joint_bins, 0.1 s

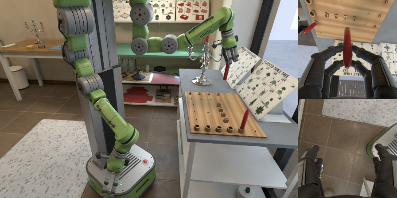R joints 8 -29 56 48 127 102 6, 340 -328 678, -20 -34 -92, -75 66 -8, 126, tips 18 -74 147, 18 74 147, -18 74 147, -18 -74 147. L joints 29 -4 86 44 46 -134 -31, 520 465 1061, 26 22 -94, -65 76 0, 16, tips 19 15 146, 18 -16 146, -18 -6 143, -18 7 143. Torso joints 718. Base. Camera 816 -596 1379, -57 66 -49, 76 65 -1

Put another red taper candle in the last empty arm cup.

128 127 130 127 128 128 128 255 128 128 128 128 128 128 128 128 128 128 128 128 138 130 128 131 137 120 128 2 128 128 128 128 128 128 128 128 128 128 128 128 128 128 128 128
